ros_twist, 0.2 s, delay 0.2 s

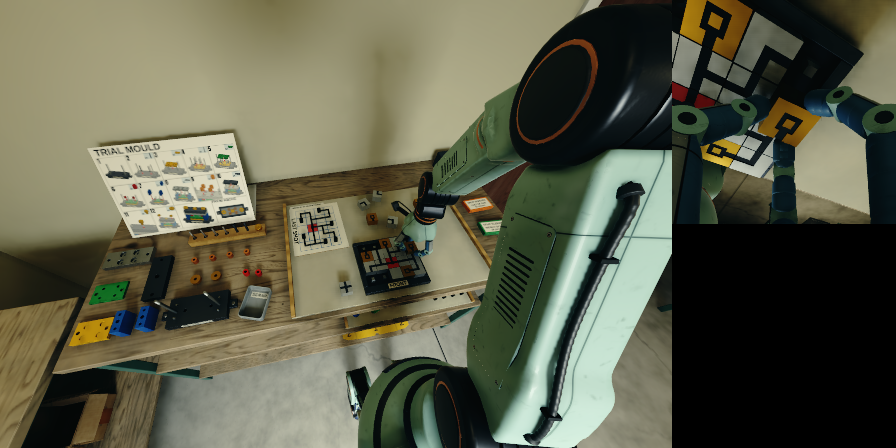R 368 -98 61, 0 0 -100, 1 -100 0, 31, tips 0 -20 145, 22 12 146, -22 13 146. Base. Camera 44 197 682, 58 -11 -80, -18 -98 0

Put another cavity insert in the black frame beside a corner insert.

twist: {linear: {x: 0.000, y: 0.000, z: 0.000}, angular: {x: 0.00, y: 0.00, z: 0.00}}
gripper: {position: 0.045}
thumb: {thumb_x: 0.000, thumb_y: -0.039, thumb_z: 0.003}
index: {index_x: 0.026, index_y: 0.014, index_z: 0.002}
middle: {middle_x: -0.025, middle_y: 0.015, middle_z: 0.001}
cmd_vel: {linear: {x: 0.000, y: 0.000}, angular: {z: 0.00}}
